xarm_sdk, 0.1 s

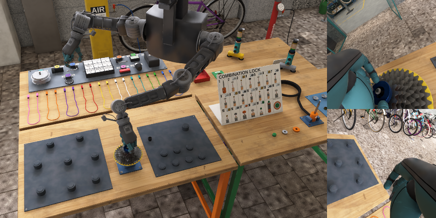R 459 -400 383, -1 0 -100, 97 -26 -1, 38, tips 15 11 114, 15 83 114, 6 44 74, -10 40 66. L 688 11 120, 1 0 -100, -59 -81 0, 21, tips 15 -22 106, 17 -71 107, 6 -44 72, -10 -41 63. Base. Camera 1618 552 1303, -71 -27 -65, -37 93 2
right.set_servo_cartesian([459.3, -400.5, 383.2, -179.5, 0.2, 74.9])
right.set_gripper_position(333)
right.move_thumb(15.2, 10.9, 113.8)
right.move_index(15.3, 83.4, 114.4)
right.move_middle(6.3, 43.6, 74.1)
right.move_ring(-9.8, 40.1, 66.1)
left.set_servo_cartesian([688.2, 10.8, 120.2, -179.8, -0.6, -36.4])
left.set_gripper_position(187)
left.move_thumb(15.5, -21.5, 106.2)
left.move_index(16.9, -71.3, 106.6)
left.move_middle(6.5, -44.0, 71.6)
left.move_ring(-9.8, -40.5, 63.4)
base.move(0.0, 0.0, 0.0)

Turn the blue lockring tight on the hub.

right.set_servo_cartesian([458.9, -399.4, 382.7, -179.4, 0.1, 74.9])
right.set_gripper_position(335)
right.move_thumb(15.2, 11.1, 113.9)
right.move_index(15.4, 83.6, 114.5)
right.move_middle(6.3, 43.2, 74.1)
right.move_ring(-9.9, 40.0, 65.5)
left.set_servo_cartesian([688.9, 12.8, 120.3, -179.8, -0.6, -44.9])
left.set_gripper_position(54)
left.move_thumb(17.2, -29.3, 103.8)
left.move_index(17.7, -65.7, 105.1)
left.move_middle(6.5, -44.0, 68.6)
left.move_ring(-9.8, -40.5, 60.4)
base.move(0.1, -0.1, 0.0)
